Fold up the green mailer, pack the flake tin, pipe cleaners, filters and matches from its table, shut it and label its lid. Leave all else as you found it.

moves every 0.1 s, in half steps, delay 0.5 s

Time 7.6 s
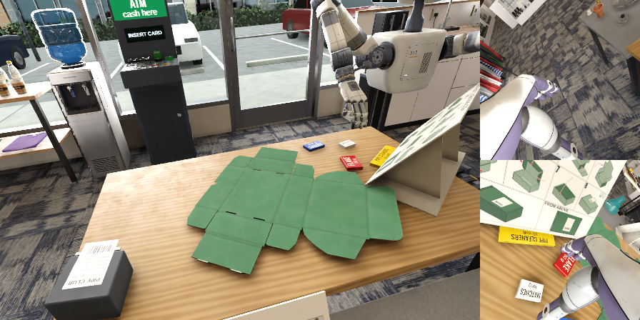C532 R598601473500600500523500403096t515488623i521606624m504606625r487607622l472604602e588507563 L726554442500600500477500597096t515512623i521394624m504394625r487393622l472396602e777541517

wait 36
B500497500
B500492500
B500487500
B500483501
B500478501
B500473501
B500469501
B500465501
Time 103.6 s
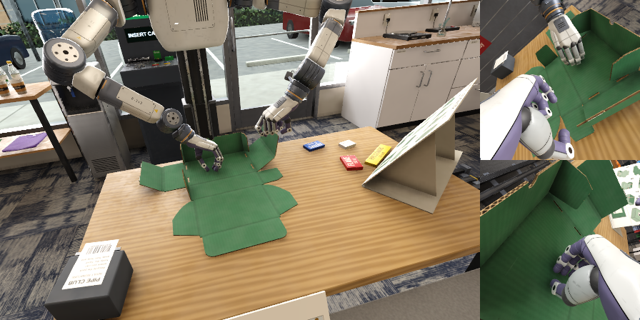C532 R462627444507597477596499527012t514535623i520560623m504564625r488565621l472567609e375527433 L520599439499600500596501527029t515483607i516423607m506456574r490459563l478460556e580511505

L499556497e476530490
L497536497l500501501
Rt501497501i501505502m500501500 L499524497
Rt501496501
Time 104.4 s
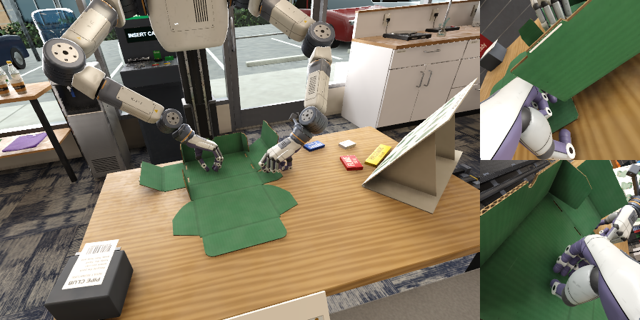C532 R462627444507597477596499527011t514535623i520560623m504563625r488565621l472567609e375527432 L520631435490599497596510526029t516484607i516423607m506456574r490459566l479461559e566535500

R494524498t501499501 L490502494
L486502492
L486504492
Rt501498501i501505502 L490504494
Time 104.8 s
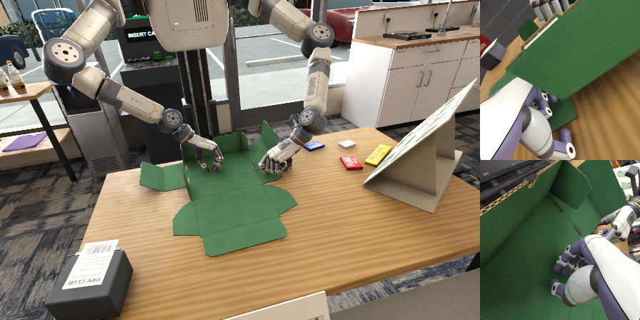C532 R462627444508597477596499527012t514535623i520560623m504564625r488565621l472567609e375527432 L520632435490599497596510526029t516483607i516423607m506456574r490459566l479461560e565536500

Rt501497501i501506502m500501500 L491502494
Rt501496501 L491500496
L491494496
L493488497t500498499
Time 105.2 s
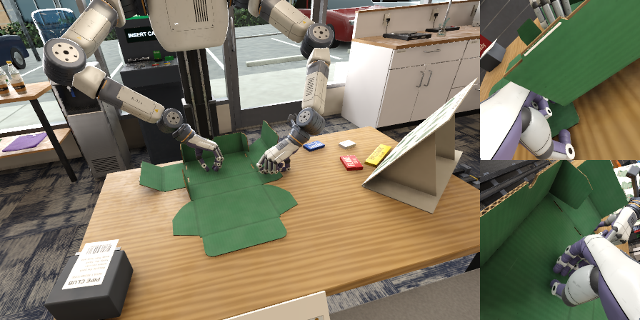C532 R462627444507597477596499527011t514535623i520559623m504563625r488565621l472567609e375527432 L518632435490599497596510526030t516484607i516423607m506456574r490459566l479461560e565536499

Rt501498501i501506503 L493480497
Rt501500501i501505503m500499500 L489474496t500497498
Ri501505502 L485468494t500497498
L481466493t500496498e511476494
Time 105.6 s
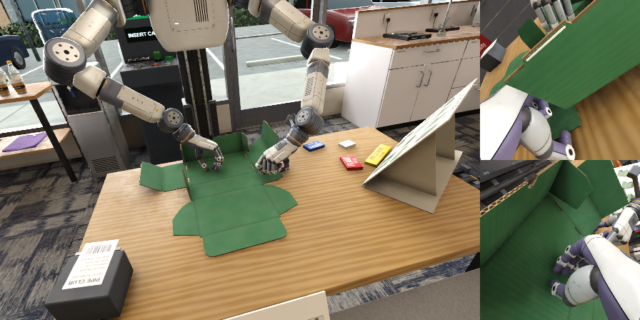C532 R462627444507597477596500527012t514534623i520559623m504564625r488565621l472567609e375527432 L517631434491600497596510527032t516486608i516423607m506456574r490459566l479461560e565536499

Rt501499500 L475464492e510474491
R493524497t501498501i501506502m500501500 L466464489e507476488
Rt501497501 L458464487e503478486
Rt501497501 L452470485e497484481
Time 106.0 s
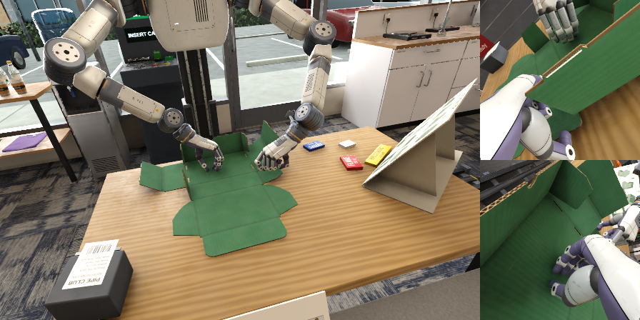C532 R462627444507597477596500527012t514534623i520558623m504564625r488565621l472567609e375527432 L517627434491600497596510527032t516486608i516423607m506456574r490459566l479461560e567534499

L447478483t500498499e490490477
L440488483e483496472
Rt501498501 L440498483t499500500e478502470
L443506481e471506469
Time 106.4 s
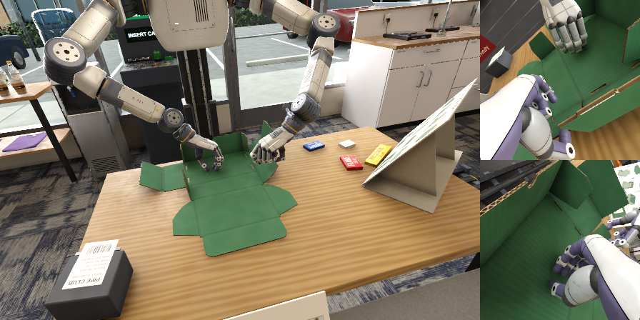C532 R462627444507597477596500527012t514534623i520559623m504564625r488565621l472567609e375527432 L513619433491600497596510527029t516484607i516423607m506456574r490459566l479461560e569528498

Rt501499501m500499500 L443514481t499501500e467510470
L447522483t500501500e464518471
L452532485t500501500e462524476
Rt501498501 L460538486t500502500e462528483
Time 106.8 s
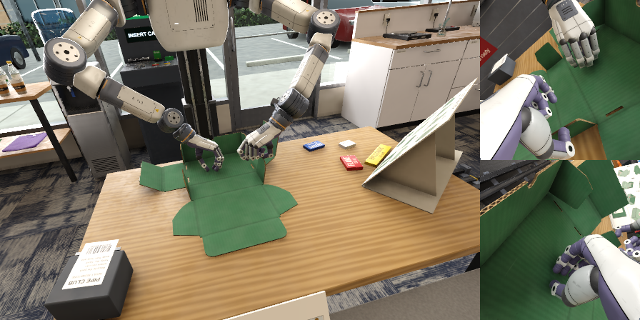C532 R462627444507597477596500527012t514534623i520559623m504564625r488565621l472567609e375527432 L502614430491600497596510526027t516481606i516423607m506456574r490459566l479461560e568525493

Rt501497501 L468542487e464530488
Rm500501500 L478544491t500502500e466532493
Rt501496501 L486542492e470530499
L491534494e478524500
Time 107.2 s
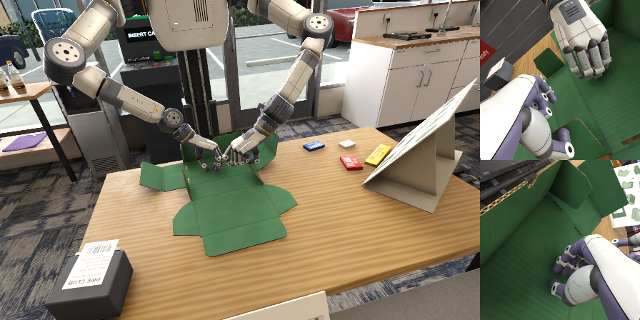C532 R462627444507597477596500527012t514535623i521559623m504564625r488565621l472567609e375527432 L490617427490599497596510526028t515482606i516423607m506456574r490459566l479461560e561528486

Rt501497501 Lt501501500e491512501
Rt501498501
Rt501499501m500499500
Rt501500501 Lt500499500i500501500
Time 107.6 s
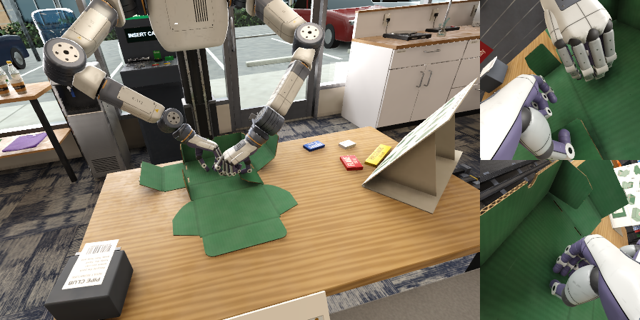C532 R462627444507597477596500527012t514535623i521559623m504564625r488565621l472567609e375527432 L484626425490599497596510526029t515484607i516423607m506456574r490459566l479461560e553534483

Lt500494499i501505499m500500498r500500498l500499499
Rt501499501 Lt500489498i501510498m500500497r500500497l501500497
Rt501498501 Lt501486497i502513497m500500497
Rt501497501m500501500 L503502497i501509498m500500497r500500497l501499497
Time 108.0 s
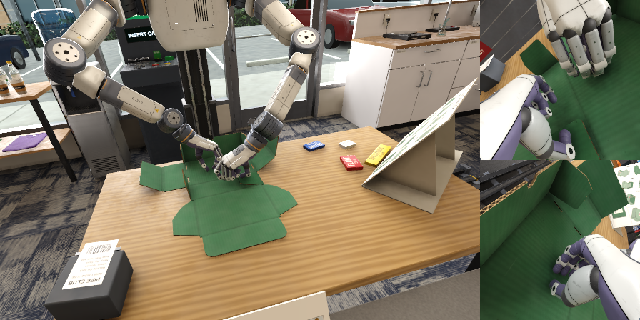C532 R462627444507597477596500527012t514534623i521559623m504564625r488565621l472567609e375527432 L483628425490599497596510526030t516484607i516423607m506456574r490459566l479461560e550537483

Rt501496501 L505502498i501505499m500500497r500500497l501499497
Ri500506502 L512490498m500500497
L521470496t500507501i499494503m500500502r500499503l500501504
Rt501497501 L536456495t500506502i499497503m500500506r500500505
Rt501498501i501505503 L546458497t500504503i499497503r500500502l499501502
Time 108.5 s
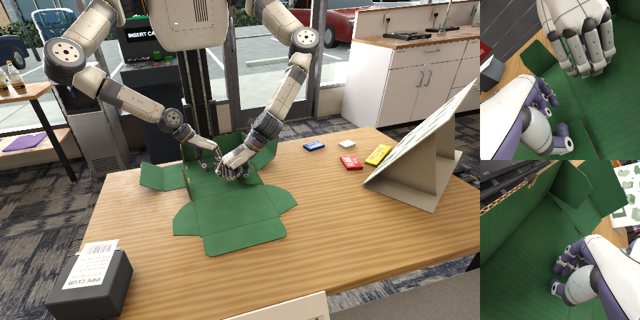C532 R462627444507597477596500527011t514535623i521559623m504563625r488565621l472567609e375527432 L483628425490599497596510526013t517473605i518434605m506456571r490460563l479461557e550537483

Rm500499500 L552466499t500499501i500501500m500500503r500501502l500500501e538472517
Rt501499501 L556476499t501494499i501505498m500500499r500500499l500499499e534476518
Rt501499501i501506502 L556486499t501490496i502509496m500500497r499500497l501499498e527486519
Rt501498501 L550496498t501487495i502512495m500500497e519496518
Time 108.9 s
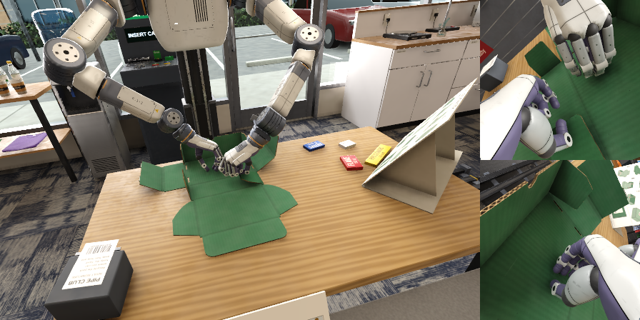C532 R462627444507597477596500527012t514535623i520559623m504564625r488565621l472567609e375527432 L486624425490599497596510526012t517472604i518434606m506456570r491459563l479461557e553535484

Rt501497501i501507502m500501500 L544506498501500496500t500499501i500502502m500500502r500500502l500500502e511496511
L538516496504500489500i499500504e503492499
Rt501496501 L527514496504500489500t499504504i499498504e499490491
L512510498503500493500t500499501
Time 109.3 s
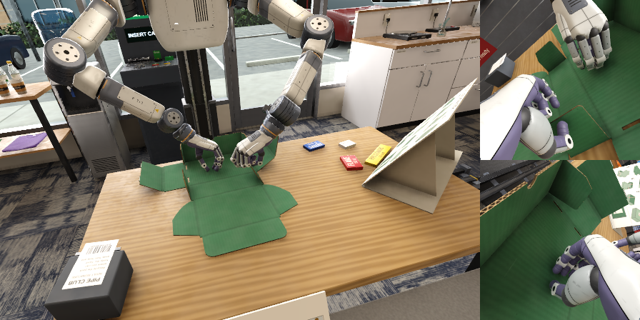C532 R462627444507597477596499527012t514534623i520558623m504564625r488565621l472567609e375527432 L497617425490599497596510526011t517471606i518435606m506456573r491460565l479461558e561529487

L504508500t500498499i500503498m500500501
Lt501493496i502508496m500500498r500500497l500500497
Lt501491495i502510495m500500497l501500497
Lt501489495i502511495m500500497
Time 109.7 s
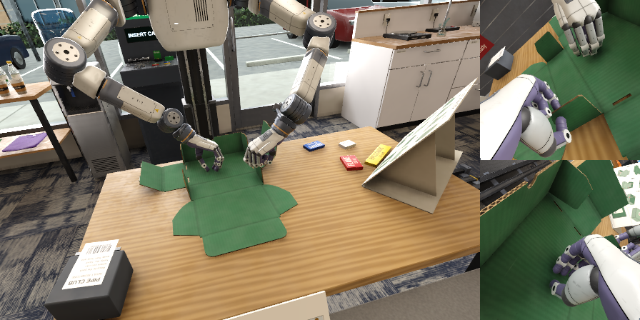C532 R462627444507597477596500527012t514534623i520559623m504564625r488565621l472567609e375527432 L506618425495600498596505526004t518467605i518440607m506457573r490460565l479461559e564527490

Lt501491496i501509496m500500497r500500497l501499498
Lm500500497l500500498
Lt501490495i501510495m500500497r500500497l500500498
Lm500500497r500500497l500500498
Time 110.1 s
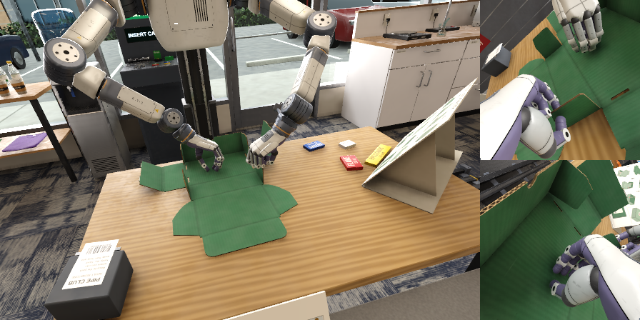C532 R462627444507597477596500527012t514534623i520559623m504564625r488565621l472567609e375527432 L508618425497600499596503527000t518463604i519445605m506457572r490459565l479460558e564526489

Lt501489494i498511493m500500497l500499498
Lt502488494i500511493m500500497r500499497l500499498
hold
Lt503488494m500499498l500499498
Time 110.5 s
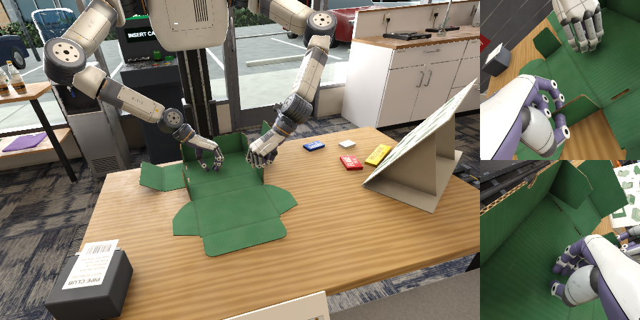C532 R462627444507597477596500527012t514534623i520559623m504564625r488565621l472567609e375527432 L507618425497600499596503527000t519462604i524447607m506456568r490460561l479460555e564526489

Lr499499498
L500502500500500500500
L498498506498500499500
L494492515494500500500
